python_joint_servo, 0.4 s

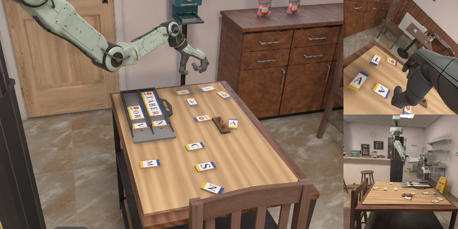R joints -49 37 62 -22 -67 37, 603 514 174, 1 1 -100, 97 25 2, 32, tips 21 21 131, 21 92 133, 8 53 89, -14 48 80. Torso joints 777. Base. Camera 470 -1107 944, 2 85 -52, 100 -1 1
arm.servo_j([-0.850, 0.639, 1.079, -0.381, -1.172, 0.646])
arm.gripper.move(0.032)
arm.move_thumb(0.021, 0.021, 0.131)
arm.move_index(0.021, 0.092, 0.133)
arm.move_middle(0.008, 0.053, 0.089)
arm.move_ring(-0.014, 0.048, 0.080)
torso.move(0.777)
base.move(0.000, 0.000, 0.000)

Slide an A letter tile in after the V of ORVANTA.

arm.servo_j([-0.850, 0.639, 1.086, -0.379, -1.176, 0.647])
arm.move_index(0.021, 0.091, 0.133)
arm.move_middle(0.008, 0.052, 0.089)
arm.move_ring(-0.014, 0.049, 0.079)
torso.move(0.766)
